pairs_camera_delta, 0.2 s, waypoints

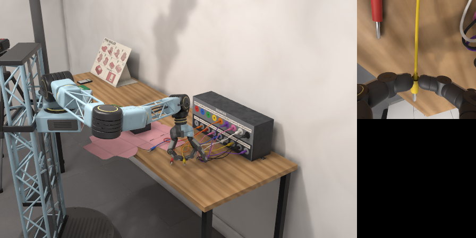R 29 195 2077, 10 98 15, 99 -10 2, 6, tips 0 -17 159, 30 98 174, 0 12 161, -30 98 174. Base. Camera 1112, 0 -91 -42

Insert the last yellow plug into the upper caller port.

position x=-10 y=-19 z=-9 rotation rx=+0.0 ry=-6.3 rz=-2.9 grip=-6 thumb thumb_x=+0 thumb_y=+11 thumb_z=-7 index index_x=+0 index_y=-2 index_z=+1 middle middle_x=+0 middle_y=-18 middle_z=-11 ring ring_x=+0 ring_y=-2 ring_z=+1 | base forward=+0 left=+0 turn_left=+0.0
